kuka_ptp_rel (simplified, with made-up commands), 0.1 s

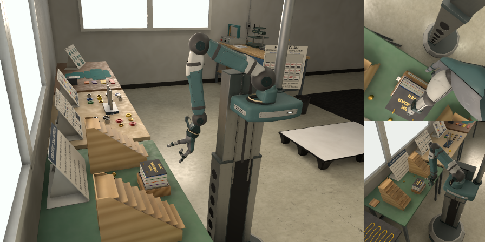R joints 108 57 131 -30 172, -70 -384 990, -18 -83 -53, 5 53 -85, 72, tips 15 -12 123, 15 106 123, 6 44 75. Torso joints 918. Base. Camera 1244 -820 1750, -87 31 -38, 33 94 2

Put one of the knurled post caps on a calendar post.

PTP_REL {A1 -0.39, A2 -0.01, A3 0.13, A4 -0.16, A5 0.32}
SET_base({forward -23.8, left 0.0, turn_left 0.00})
